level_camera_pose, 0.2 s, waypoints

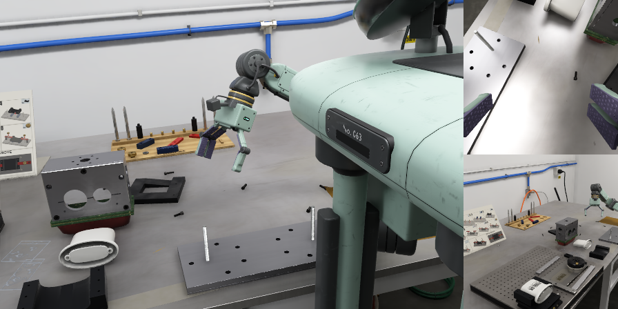R -54 363 919, -38 88 -29, -61 -1 79, 120. Base. Camera 516, -2 35 94, 100 6 0
R486591480462588471439499579120 B500500500

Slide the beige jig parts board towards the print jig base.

B582439510
